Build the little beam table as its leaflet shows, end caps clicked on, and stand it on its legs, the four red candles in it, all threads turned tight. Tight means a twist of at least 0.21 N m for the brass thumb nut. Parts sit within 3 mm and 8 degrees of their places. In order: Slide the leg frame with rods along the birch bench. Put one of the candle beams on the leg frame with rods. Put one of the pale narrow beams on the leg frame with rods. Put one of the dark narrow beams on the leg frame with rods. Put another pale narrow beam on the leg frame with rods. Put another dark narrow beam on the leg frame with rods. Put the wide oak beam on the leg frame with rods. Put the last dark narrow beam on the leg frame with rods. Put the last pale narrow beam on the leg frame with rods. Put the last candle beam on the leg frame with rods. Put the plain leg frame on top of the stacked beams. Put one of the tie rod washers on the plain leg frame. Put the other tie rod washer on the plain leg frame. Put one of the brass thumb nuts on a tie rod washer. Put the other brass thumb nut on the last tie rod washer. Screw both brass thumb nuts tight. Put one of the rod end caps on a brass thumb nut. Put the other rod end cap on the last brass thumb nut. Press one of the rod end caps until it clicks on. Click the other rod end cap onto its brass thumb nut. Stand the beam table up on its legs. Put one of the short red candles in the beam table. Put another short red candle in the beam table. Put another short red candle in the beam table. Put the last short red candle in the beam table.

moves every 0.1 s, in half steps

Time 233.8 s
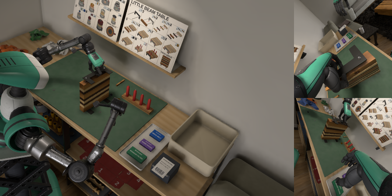C542 R500783518499600498502502600052t515513624i521580626m504580626r487581621l473583609e463788439 L463792615500600503423498563012t517472607i517436608m506455563r490457556l478458551e370787639

L496516500
L497516498
L497512498
L497508498t501493497i502510495
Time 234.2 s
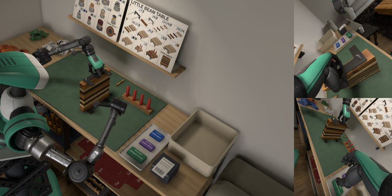C542 R500783518499600498502502600052t515513624i521580626m504580626r487581621l473583609e463788439 L463795615500600503423498563012t517472607i517436608m506455563r490457556l478458551e369788640

L496504500t500497499i500504498
Lt500501500i500499500
Lt500501500
L497500498t500502500i500498500
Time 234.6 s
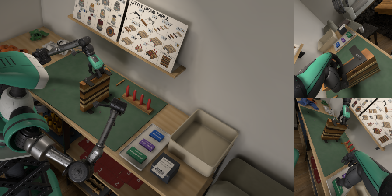C542 R500782518499600498502502600052t515513624i521580626m504580626r487581621l473583609e463788439 L463796615500600503423498563014t517473607i517434608m506455563r490457556l478458551e369789640

Lt500503500i500498500
Lt499506500i499493500m500500502r500501501l500501501
Lt499506500i499492500m500501506r500501502l501503503
Lt500503499i499492499r500502506l500501503
